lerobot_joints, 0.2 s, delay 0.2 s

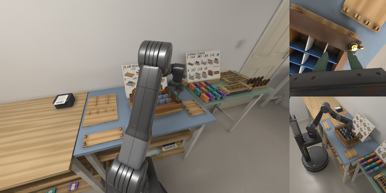R joints 38 42 67 0 70 20, 474 -405 977, 0 0 -100, -85 -53 0, 50. Torso joints 437. Base. Camera -86 -24 1490, 76 -20 -62, -26 -97 0
{"j1.pos": 37.9, "j2.pos": 42.3, "j3.pos": 67.4, "j4.pos": -0.2, "j5.pos": 70.5, "j6.pos": 19.9, "grip.pos": 45, "t1.pos": 436.9, "forward.pos": 0.0, "left.pos": 0.0, "turn_left.pos": 0.0}

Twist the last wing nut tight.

{"j1.pos": 39.6, "j2.pos": 46.1, "j3.pos": 60.6, "j4.pos": -0.1, "j5.pos": 73.4, "j6.pos": 18.1, "grip.pos": 45, "t1.pos": 436.9, "forward.pos": 0.1, "left.pos": 0.1, "turn_left.pos": 0.0}
